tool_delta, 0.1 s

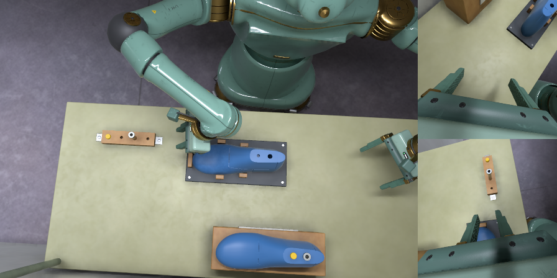R -85 977 210, -50 87 -2, -1 2 100, 36. L 436 996 134, -45 87 -21, -40 1 91, 100. Base. Camera 1114, -1 98 21, 100 1 0

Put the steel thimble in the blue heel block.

R541511533501498498500 L500500500500500500500 B500500500
